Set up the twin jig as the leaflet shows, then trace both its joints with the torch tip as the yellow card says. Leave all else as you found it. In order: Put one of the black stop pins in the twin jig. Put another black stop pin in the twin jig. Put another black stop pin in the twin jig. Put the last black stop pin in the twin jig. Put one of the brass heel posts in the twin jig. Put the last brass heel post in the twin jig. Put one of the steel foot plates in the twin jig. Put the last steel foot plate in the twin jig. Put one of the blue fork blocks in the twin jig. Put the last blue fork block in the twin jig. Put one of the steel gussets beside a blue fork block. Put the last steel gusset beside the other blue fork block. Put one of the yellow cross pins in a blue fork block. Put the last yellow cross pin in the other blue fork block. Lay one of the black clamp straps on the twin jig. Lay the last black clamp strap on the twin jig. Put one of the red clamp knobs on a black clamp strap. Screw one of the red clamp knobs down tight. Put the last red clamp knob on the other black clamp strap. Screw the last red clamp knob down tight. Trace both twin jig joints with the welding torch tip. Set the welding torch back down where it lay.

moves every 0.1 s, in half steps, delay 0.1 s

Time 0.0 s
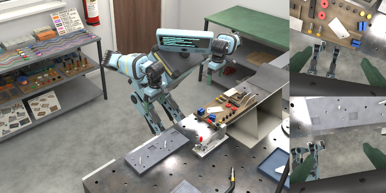C536 R509725536500600500430500429110e452683586 L598723594500600499431499428110e636692658

hold
R500496500 L500496500
R498488501e492504488 L500488500e503506491
R498476501e488500482 L498476501e504506485
R500468500e489488483 L498466501e501494487
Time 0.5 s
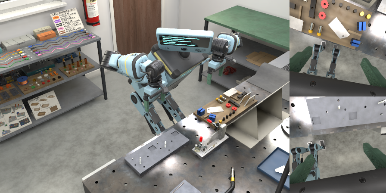C536 R509722536500600500430500429110e452683585 L598721594500600499431499428110e636692657

R500458500e493478486 L498456501499500498500e498484489
R500448500499500498500e495472489 L500448500e493478490
R500448500e497468492 L500448500e492476491
R498454501e498468494 L500454500e494472494
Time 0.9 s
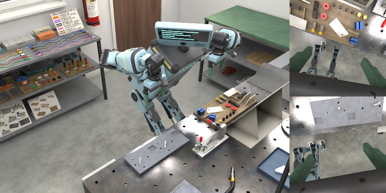C536 R509712536501600499430500429110e450679582 L598711595500600499431499428110e635689654

R500460500e498468494 L500458500e493470497
R500462500e498468494 L500462500e495472496
R500460500e499466496 L500462500e494470499
R500460500e498466497 L498462501e494468499
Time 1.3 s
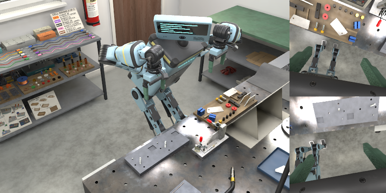C536 R509703536501600500430500429110e450672581 L598702595500600499431499428110e634683653

R500460500e498464497 L498458501e494464502
R500458500e498462497 L500456500e492460503
R498456501e496462498 L500456500e493458504
R498454501e497458499 L500456500e492456506
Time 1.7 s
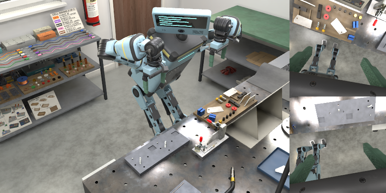C536 R509694536501600500430500429110e449664580 L598692595500600499431499428110e632675654

R500458500e497458499 L500458500499500498500e492458506
R500458500e497458499 L500458500e492458506
R500460500e496460498 L500460500e492458506
R500460500e496458498 L500460500e490460507
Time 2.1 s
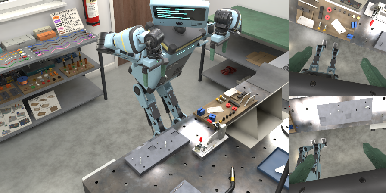C536 R509684536501600500430500429110e449654580 L598682595501600498431500428110e630665655

R502462499e497456499 L499462498e490460507
R502468499e496458498 L499470498501500502500e491464508
R503482498e497466495 L503482498e494472509
R503494498501500502500e500482493 L505494497501500502500
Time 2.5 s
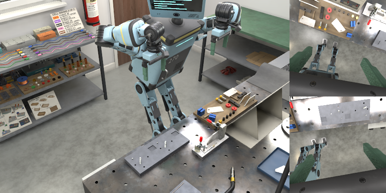C536 R509676536501600500430500429110e448645579 L598675595500600499431499428110e628656656

R502502496e503498493 L503504498
hold
hold
hold
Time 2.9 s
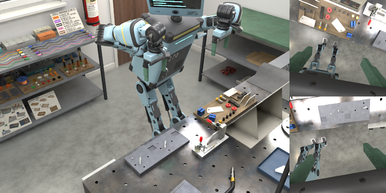C536 R510677535500600500430500429110e449643578 L599676594500600499431499428110e628655657

hold
hold
B500497499
B501494498
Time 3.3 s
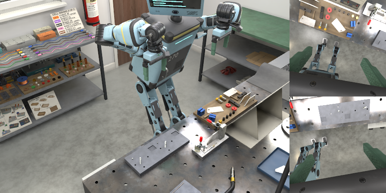C536 R509677535500600500430500429110e449643578 L598675594500600499431499428110e628655657

L496498498 B501491496
B501488495
B502485494
B502482493
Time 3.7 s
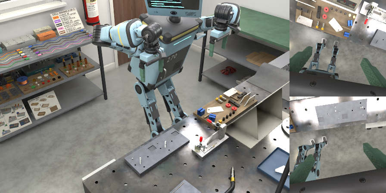C536 R505676532500600500429500430110e445643576 L594675590500600499430499429110e625655653

B502480492
B503477491
B503474490
B503472489
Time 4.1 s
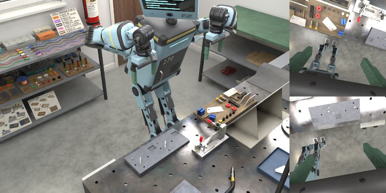C536 R495676526500600500427500431110e437643571 L586675581500600499428499431110e619655644

B503471488
B503469487
B503467486
B504465486
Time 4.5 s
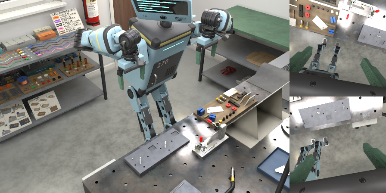C536 R481676517500600500425500434110e425643565 L574675569500600499425499433110e609655630

B504464486
B504463485
B504462485
B504462485
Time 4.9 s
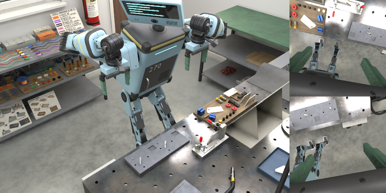C536 R463676506500600500422500438110e410643557 L559675554500600499423499437110e597655615

B504461484
B504461484
B504461484
B504461485
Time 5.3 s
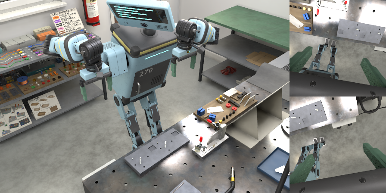C536 R442676495500600500418500442110e389643548 L539675538500600499419499441110e579655594

B504462485
B504463485
B504464485
B504465486
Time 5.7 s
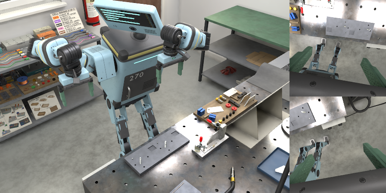C536 R425676488500600500416500445110e377643544 L524675526500600499417499444110e568655583

B503467487
B503469488
B503471488
B503473489
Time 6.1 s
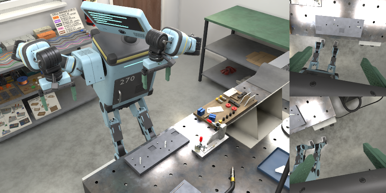C536 R408676481500600500414500449110e362643538 L509675515500600499415499448110e555655570

B503474490
B503477491
B502480491
B502483493
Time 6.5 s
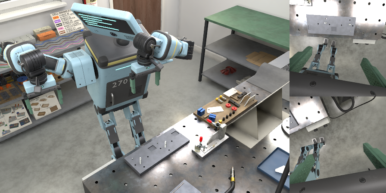C536 R395677476500600500413500451110e351643535 L497675507500600499413499450110e544655560

B502485494
B501488495
B501491496
B501494498
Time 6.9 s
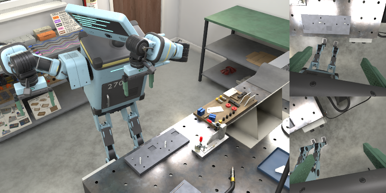C536 R388677474500600500412500453110e344643533 L490675503500600499412499452110e538655555

hold
hold
hold
hold
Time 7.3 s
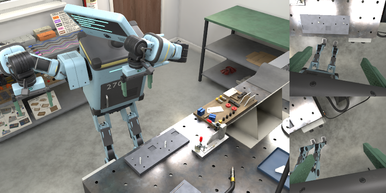C536 R387676473500600500412500453110e342643533 L490675503500600499412499452110e536655553

hold
L504484502500500500460
Re500500500 L514470510500502500460e507472517
L538488528500508500460e547468534
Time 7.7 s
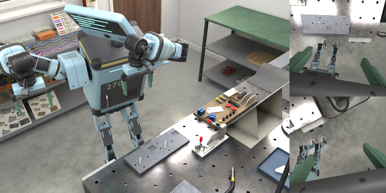C536 R387676473500600500412500453110e342643533 L490673503499600499412499452101e536654554

L561518544500514500460e581474545
L574536554500516500460e597480558
L578542556500516500462e595484566
L577542557500516500500e590502563
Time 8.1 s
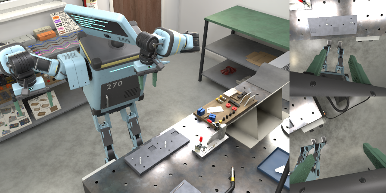C536 R387677473500600500412500453110e342643533 L503677513500600499408499462044e551648564

L573540555501516502500e584518557
L568544551503514501500e573530548
L564542546502514499500
L564550546502514499500
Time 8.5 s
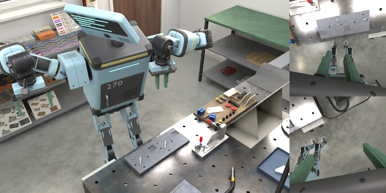C536 R387676474500600500412500453110e342643533 L519687525499600499404499473027e569651577

L568550551500516500500
L571556551500516500500
L572556550502514499500
L574556546502514499500e548542571
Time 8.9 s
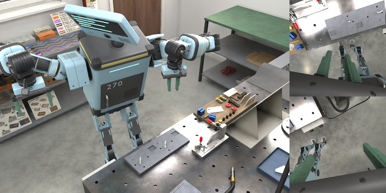C536 R387676474500600500412500453110e342643533 L534698536500600499401499484027e583661589

L577556543500516500500e542540578
L579556539500516500500
L581558535502516499500
L584556528502516499500
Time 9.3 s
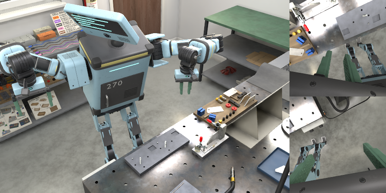C536 R387676474500600500412500453110e342643533 L551711546500600499400500496027e593671606

L584556525500514500500
L586556524499514498500
L583556524499516498500
L578554523502514499500
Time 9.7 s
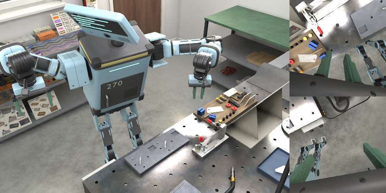C536 R387676474500600500412500453110e342643533 L569723552500600499400500508027e597680621

L574552520502514499500
L573554519499514498500
L574562520499512498500
L575566522500514500500
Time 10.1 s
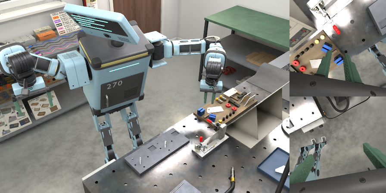C536 R387676473500600500412500453110e342643533 L586736557500600499402501518027e597686632

L578566523500514500500
L578564520499514498500
L575566519499514498500
L565566519500512500500
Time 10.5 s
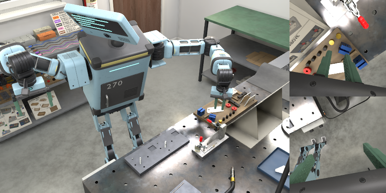C536 R387676474500600500412500453110e342643533 L603750562501600499404501529027e596690638

L552564516500510500500
L529550507
L511538502
L502522499
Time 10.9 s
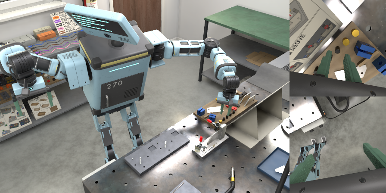C536 R387676474500600500412500453110e342643533 L612763565500600499406500534027e596694639

hold
hold
hold
L499514503
L501528504499500498500
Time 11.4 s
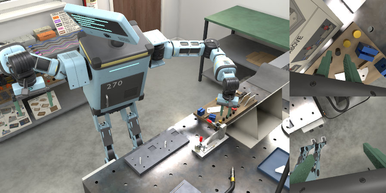C536 R387676474500600500412500453110e342643533 L612765565501600499406501534027e596694639

L501534504e501502497
L499532503e501500494
L499522498
L500514500
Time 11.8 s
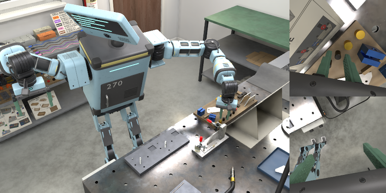C536 R387676473500600500412500453110e342643533 L612771565501600499406502534027e596695638

L500506500
hold
hold
L500500500500500500472
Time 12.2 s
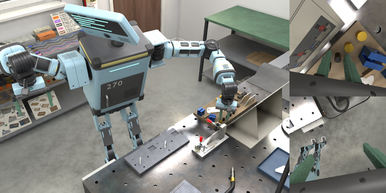C536 R387676474500600500412500453110e342643533 L612773565501600499406502534027e596695638

hold
hold
hold
L500496500
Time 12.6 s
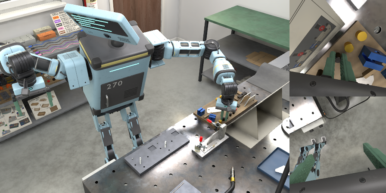C536 R387676473500600500412500453110e342643533 L612773565501600499406502534012e596695638

L500480500
L500460500
L498442501
L492434496
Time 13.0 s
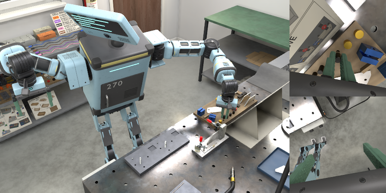C536 R387676473500600500412500453110e342643533 L612767565501600499406502534012e596694639

L467444483
L438458469
L417470459
L408478453e505494453
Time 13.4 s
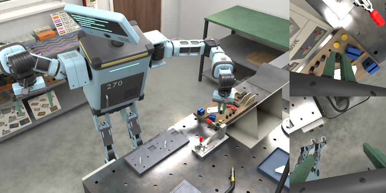C536 R387676474500600500412500453110e342643533 L603756560502600499406502534012e596692638

L406490452e504494445
L406496452
L403500452
L403502452
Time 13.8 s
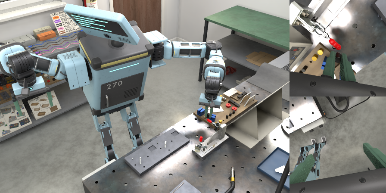C536 R387676474500600500412500453110e342643533 L582754549501600499406502534012e597692627

L404502451
L404502451e486500418
L403504452e480500412
L404506454e475504413
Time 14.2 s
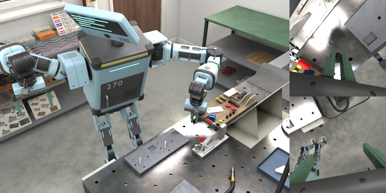C536 R387676474500600500412500453110e342643533 L561754538501600499406502534012e596693609

L407518454e468512413
L410524452
L415532456
L428536464
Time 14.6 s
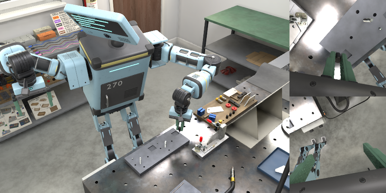C536 R387676474500600500412500453110e342643533 L541759527501600499406501534012e589695590

L455538480
L483534492
L497522499
hold
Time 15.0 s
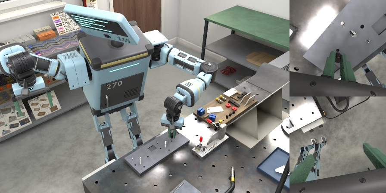C536 R387676473500600500412500453110e342643533 L533766523501600499406501534012e583700580

L500500500
hold
L500500500
L500504500
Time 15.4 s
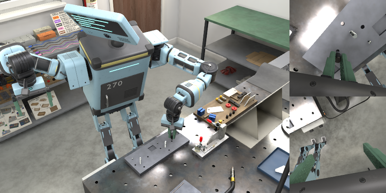C536 R387676473500600500412500453110e342643533 L532767523501600499406501534012e583701580

L500510500501502502500
L500512500
L500512500
L500510500
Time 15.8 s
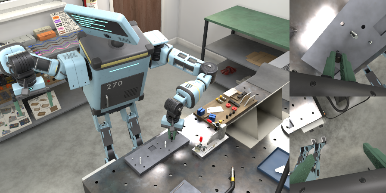C536 R387676473500600500412500453110e342643533 L532769523500600499406500535012e583702580

L502510499
L502512499
L500512500e499500498
L500510500e499498498
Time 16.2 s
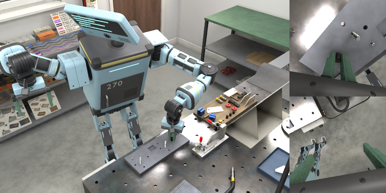C536 R387676473500600500412500453110e342643533 L533771523500600499406501535012e582703581

L500508500
L500506500
L500504500
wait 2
L500500500
hold
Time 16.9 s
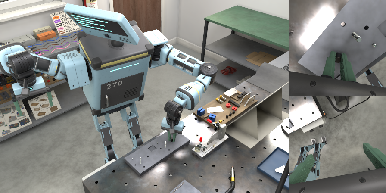C536 R387676474500600500412500453110e342643533 L533772523500600499406501535012e582703580

hold
hold
L500500500500500500512
hold
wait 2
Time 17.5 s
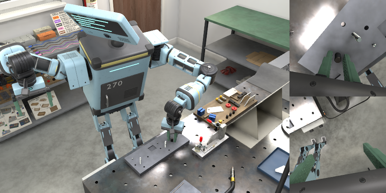C536 R387676473500600500412500453110e342643533 L533772523500600499406501535024e582703580

L500498500
L500484500
L503466501
L521450510
L544442523500500500504
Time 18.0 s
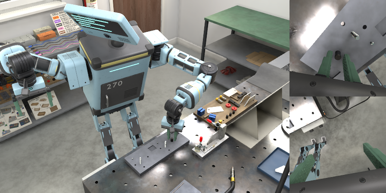C536 R387676473500600500412500453110e342643533 L533769523500600499406501535024e583701581

L568450536
L583464545
L590474548e538476585
L592480547e533478586
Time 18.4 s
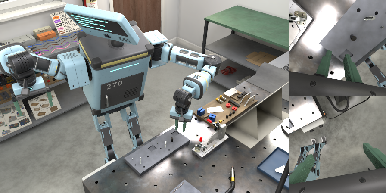C536 R387676473500600500412500453110e342643533 L546758531500600499406501535028e591696594

L592486547e526486586
L594494550e521494585
L594494548e514492582
L594500550
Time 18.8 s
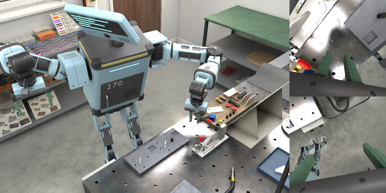C536 R387676473500600500412500453110e342643533 L566754542500600499406501535028e596692613

L596496549
L594498550
L596498549
L593504549
